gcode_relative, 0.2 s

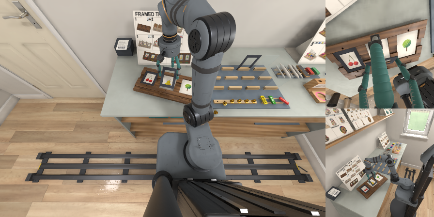R 503 141 82, -2 -7 -100, 24 -97 6, 105. Base. Camera 4 171 564, 46 1 -89, 3 -100 0

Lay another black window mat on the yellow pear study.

G91 G1 X0.2 Y0.4 Z-0.6 A0.0 B0.0 C0.0 S102.0
